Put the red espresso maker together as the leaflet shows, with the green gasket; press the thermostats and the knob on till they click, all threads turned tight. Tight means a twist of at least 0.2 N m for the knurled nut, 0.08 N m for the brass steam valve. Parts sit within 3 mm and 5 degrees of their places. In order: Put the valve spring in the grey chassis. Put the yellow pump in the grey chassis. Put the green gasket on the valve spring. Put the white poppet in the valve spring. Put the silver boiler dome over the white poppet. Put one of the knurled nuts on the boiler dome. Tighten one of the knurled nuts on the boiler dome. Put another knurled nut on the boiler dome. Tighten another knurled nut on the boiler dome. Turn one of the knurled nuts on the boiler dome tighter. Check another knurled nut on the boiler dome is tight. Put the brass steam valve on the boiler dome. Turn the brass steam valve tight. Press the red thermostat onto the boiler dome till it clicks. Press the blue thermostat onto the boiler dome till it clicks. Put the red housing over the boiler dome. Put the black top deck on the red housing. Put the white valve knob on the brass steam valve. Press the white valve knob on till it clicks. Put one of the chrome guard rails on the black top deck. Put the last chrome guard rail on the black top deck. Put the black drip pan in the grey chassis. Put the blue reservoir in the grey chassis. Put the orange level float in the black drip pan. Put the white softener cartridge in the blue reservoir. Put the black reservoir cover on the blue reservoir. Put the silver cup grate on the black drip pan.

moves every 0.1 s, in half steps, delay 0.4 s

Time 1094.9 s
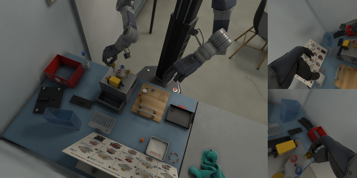C561 R477709408499600499400499490000t507550619i523554624m506558626r490543556l478541551e497670489 L551662355477597488586526544064t515493625i524414626m507414626r490459566l479461559e622673413

hold
hold
R505496504
R498490505
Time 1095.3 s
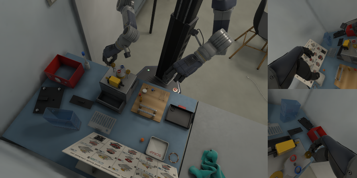C561 R477709409499600499400499490000t509550620i523554624m506558626r490543556l478541551e497671490 L551662355477597488586526544064t515493625i524414626m507414626r490459566l479461559e622673413

R500478504
R502470503t504500500i500499500m500494497
R501474502t504502500i500499500m500494498
R499482503t503496503i501500502m501495500r500497510l501498509
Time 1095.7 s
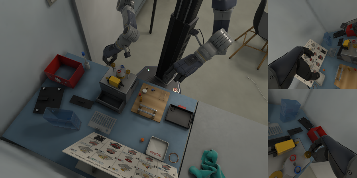C561 R477709409499600499401499490000t511549621i523554624m506558626r490543556l478541551e497671491 L551662355477597488586526544064t515493625i524414626m507414626r490459566l479461559e622673413

Ri501499501m500495500
Ri501498501m500495499
Ri500499499m500497498r500500502l500500502
R512498498t501497500i500503500m500501499r500500501
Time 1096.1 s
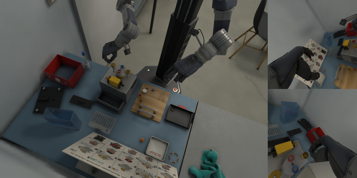C561 R477703410499600499401499490000t513547622i523554624m506556626r490543556l478541551e496670489 L551662355477597488586526544064t515493625i524414626m507414626r490459566l479461559e622673413

R525498491501498497500t500489501i500510501m500510500
R521498493501476497500t500482500i500516501m500516500
R511498499500442500500t500482500i500515500m500516500
R502498503500424500500e505514566
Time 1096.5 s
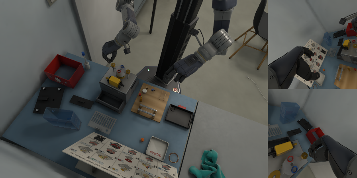C561 R478702409499600500401499489000t515542624i524553625m507553626r490540566l479539559e496670489 L551662355477597488586526544064t515493625i524414626m507414626r490459566l479461559e622673413

R500500504500420500500
R500500504500418500500
R501498502499418498500e494500550
R500498500497420499500
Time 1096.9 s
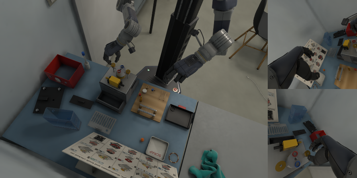C561 R481702408500600501408500461029t515525625i524569626m507569625r490540566l479539559e497672496 L551663355477597488586526544064t515493625i524414626m507414626r490459566l479461559e622673413

R499500503498420501500e458480531
R499500503500444500500
R498498504500478500500
hold
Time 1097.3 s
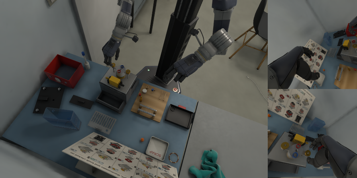C561 R481702408500600500455500411035t515522624i524571625m507571625r490540566l479539559e496672507 L551662355477597488586526544064t515493625i524414626m507414626r490459566l479461559e622673413

hold
hold
hold
hold
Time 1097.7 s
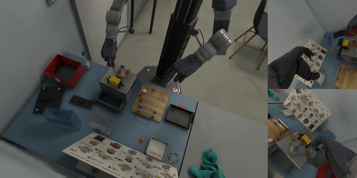C561 R480702408500600500479500402035t515522624i524571625m507571625r490540566l479539559e491669509 L551662355477597488586526544064t515493625i524414626m507414626r490459566l479461559e622673413

R501516502
R502532499499498498500
R503536501
R501528502500500500500
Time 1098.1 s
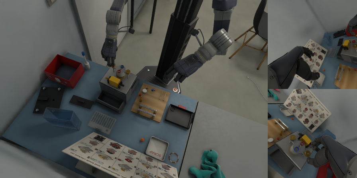C561 R480702408500600500479500402035t515522624i524571625m507571625r490540566l479539559e491669509 L551662355477597488586526544064t515493625i524414626m507414626r490459566l479461559e622673413

R501514502
R501504502
hold
hold
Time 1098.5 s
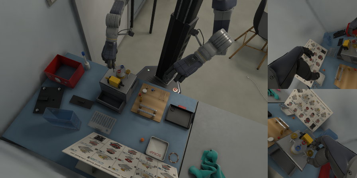C561 R480709408501600500479500402035t515522624i524571625m507571625r490540566l479539559e493671510 L551662355477597488586526544064t515493625i524414626m507414626r490459566l479461559e622673413

Rt500505500i500495500m500496500
Rt500506500m500495500
Ri500495500m500495500
R501498502500502500500t500505500i500494500m500495500
Rt500504500i500495500m500495500
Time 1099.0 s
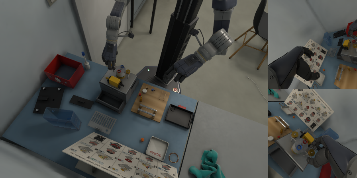C561 R480710408500600500479500402033t515523624i524571625m507571625r490540566l479539559e493671510 L551662355477597488586526544064t515493625i524414626m507414626r490459566l479461559e622673413

Rt500504500i500494500m500499500
Rt500504499i499497499m500497499
Rt501516495i498492497m499491496r500500498l500500498
Rt503526490i498488495m499486494r500500497
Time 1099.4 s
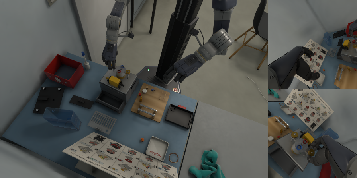C561 R480710407500600500478500402021t515529625i524564626m507566626r490540566l479539559e494671510 L551662355477597488586526544064t515493625i524414626m507414626r490459566l479461559e622673413

Rt502521492i498490496m499488495l501500497
R499498503498502501500t502521493i498490497m500488495r500500497
R499498503498510501500m500487495r500500497l501501498
R499498503501546502500t502523491i498489496m499486494l500500498
